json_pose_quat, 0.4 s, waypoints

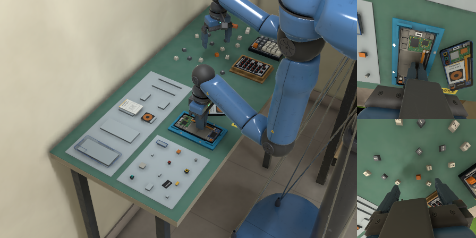R 587 -235 967, 0 0 -100, -50 -87 0, 94. L 389 154 923, 0 -1 -100, 7 -100 1, 8. Base. Camera -252 1144 2128, 42 -57 -71, -80 -60 0
{"right": {"position": [0.587, -0.235, 0.967], "rotation": [0.001, -0.966, 0.259, 0.001], "gripper": 0.094}, "left": {"position": [0.389, 0.154, 0.923], "rotation": [0.004, 0.999, 0.037, 0.002], "gripper": 0.008}, "base": [0.000, 0.000, 0.000]}

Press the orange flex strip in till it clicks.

{"right": {"position": [0.590, -0.235, 0.967], "rotation": [0.000, -0.966, 0.259, 0.002]}, "left": {"position": [0.389, 0.155, 0.924], "rotation": [0.001, 0.999, 0.037, 0.001], "gripper": 0.009}}
